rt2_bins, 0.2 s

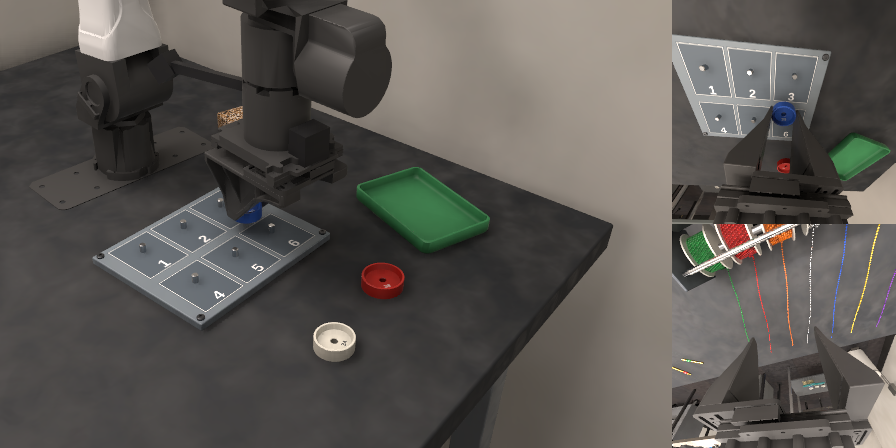R 398 -296 123, 9 1 -100, 3 100 1, 75. L 245 311 35, -1 0 -100, 1 100 0, 29. Camera 716 -86 434, -55 62 -57, 73 69 4

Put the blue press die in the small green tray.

0 128 128 128 128 128 128 0 138 141 144 128 126 128 174
